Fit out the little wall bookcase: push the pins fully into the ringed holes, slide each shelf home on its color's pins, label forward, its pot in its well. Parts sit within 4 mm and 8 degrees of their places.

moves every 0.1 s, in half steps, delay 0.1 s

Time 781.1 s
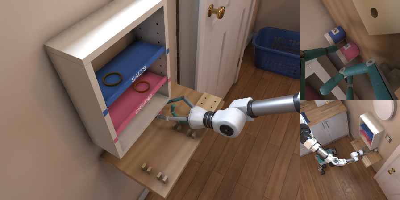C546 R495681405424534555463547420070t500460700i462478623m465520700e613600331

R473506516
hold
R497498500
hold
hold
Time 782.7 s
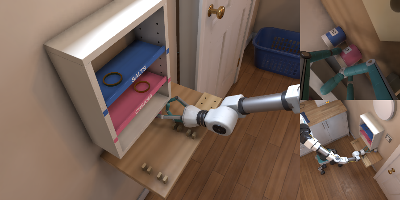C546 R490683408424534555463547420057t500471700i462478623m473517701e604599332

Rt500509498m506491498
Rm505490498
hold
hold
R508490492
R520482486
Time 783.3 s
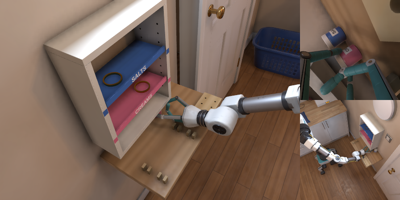C546 R490683408424534555463547420056t500472700i462478623m472516701e604599332

R541478476
R562476469
R578478462
R585474458
R574452452
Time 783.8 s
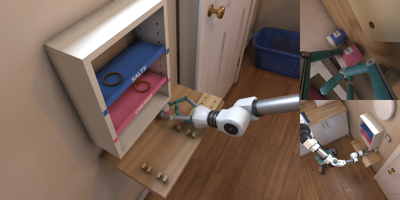C546 R501680403424535555463547420056t500473700i462478623m472517701e616599332

R555424448
R523392446
R496372448501500501500
R476360450e547446510
R472358452e533434521
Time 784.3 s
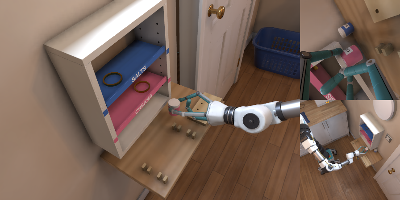C546 R508663394424535555463547420056t500473700i462478623m472517701e635592329

R470356453
R472360452
R469364458
R465374465
R452404486
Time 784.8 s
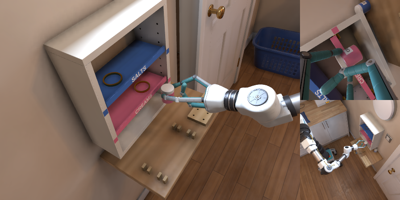C546 R503635385424534555463547420056t500473700i462478623m472517701e640579334

R441436508
R435466528
R435486537
R439494541
R441496540
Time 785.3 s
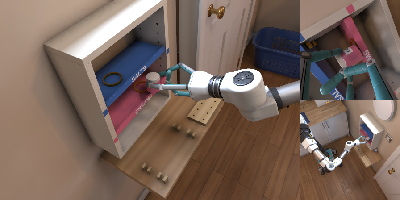C546 R491625389424534555463547420056t500473700i462478623m472517701e634578337

R446498537
R452498531
R469498520
hold
hold
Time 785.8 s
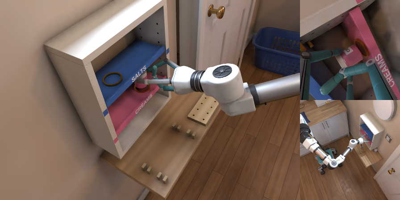C546 R481626396424534555463547420056t500473700i462478623m472517701e623582339

hold
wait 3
R501498499
hold
hold
hold
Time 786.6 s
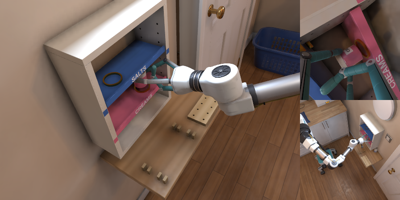C546 R481626396424534555463547420056t500473700i462478623m472517701e623583339

hold
R503500497
R503506497
R503510497
R501510496
R500508497
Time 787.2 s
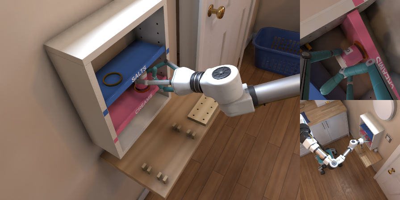C546 R481627396424534555463547420056t500473700i462478623m472517701e623583339

R500508497
R500506497
R500506497
hold
hold
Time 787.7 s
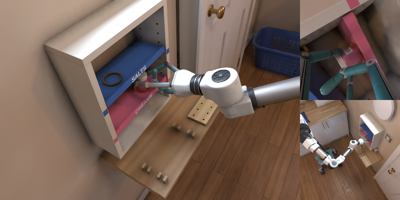C546 R481630396424534555463547420056t500473700i462478623m472517701e623585338

hold
Rt500494500m494504500
hold
Rt500493500m493504500
Rt500493500m495503500
Rt500494500m499501500
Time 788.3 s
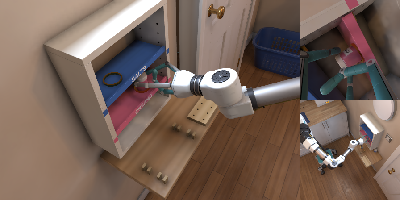C546 R481630396424534555463547420065t500467700i462478623m466520701e622585338

Rt500495500m501499499
hold
hold
hold
R514494486e517486503
R531490475e534482500
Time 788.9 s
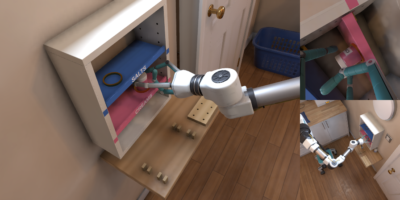C546 R481630396424534555463547420070t500460700i462478623m465520700e622585338

R548488463
R558488456
R561488451
R561490451
R554492455
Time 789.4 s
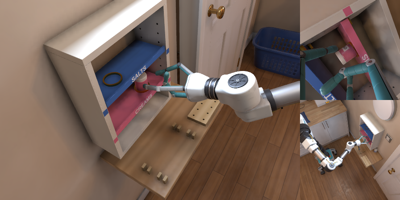C546 R491628389424534555463547420070t500460700i462478623m465520700e631581337

R544494465
R527494476
hold
hold
hold
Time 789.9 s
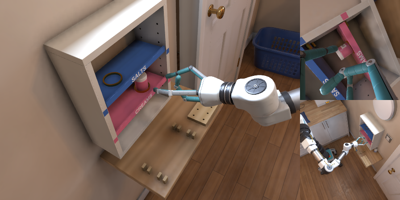C546 R499628384424534555463547420070t500460700i462478623m465520700e639577336

hold
R500500497
R500510497e504518496
R500526497e504538493
R500544497e506560492
R500558497e506574489
R500564497e504578490
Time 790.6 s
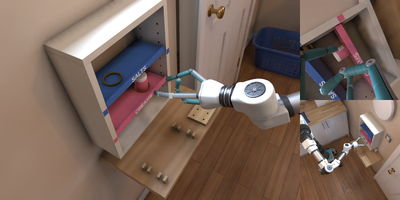C546 R499632384424534555463547420070t500460700i462478623m465520700e639581335

R500564497e504576490
R500558497500500500500e504570493
R500554497e503566494
R500554497e504564496
R500552497e503562497
